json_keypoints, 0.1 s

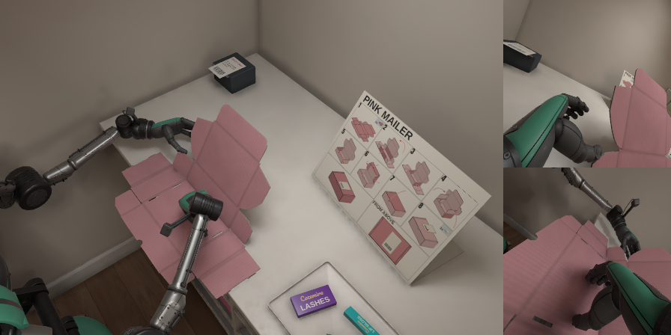R 573 -57 818, 11 0 -99, 8 100 1, 69, tips 14 5 125, 21 91 126, 4 88 125, -12 93 121, -27 94 107. L 712 169 863, 20 -94 -28, -98 -16 -15, 68, tips 16 -8 124, 21 -90 126, 4 -91 125, -12 -90 122, -27 -90 109. Base. Camera 288 -713 1820, 39 54 -75, 79 -61 -2
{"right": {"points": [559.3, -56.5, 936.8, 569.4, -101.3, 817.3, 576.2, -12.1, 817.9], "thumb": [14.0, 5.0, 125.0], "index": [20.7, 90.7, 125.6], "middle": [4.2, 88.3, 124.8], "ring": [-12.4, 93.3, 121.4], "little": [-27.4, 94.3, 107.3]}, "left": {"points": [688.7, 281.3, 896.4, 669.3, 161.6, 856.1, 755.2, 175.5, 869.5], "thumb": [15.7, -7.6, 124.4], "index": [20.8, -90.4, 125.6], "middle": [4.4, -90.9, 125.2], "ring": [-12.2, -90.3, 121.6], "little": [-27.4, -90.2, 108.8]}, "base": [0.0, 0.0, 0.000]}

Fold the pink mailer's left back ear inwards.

{"right": {"points": [560.4, -55.7, 922.5, 569.2, -105.7, 803.3, 577.0, -8.6, 803.0], "thumb": [14.9, 0.6, 124.0], "index": [20.8, 92.6, 124.7], "middle": [4.1, 92.8, 125.0], "ring": [-12.4, 93.1, 121.4], "little": [-27.2, 94.3, 107.6]}, "left": {"points": [670.5, 268.6, 893.6, 634.7, 152.1, 853.7, 724.4, 156.0, 864.0], "thumb": [15.2, -3.6, 124.4], "index": [20.8, -89.0, 125.6], "middle": [4.4, -89.2, 125.2], "ring": [-12.3, -90.4, 121.6], "little": [-27.7, -92.3, 108.5]}, "base": [0.1, 0.1, 0.000]}
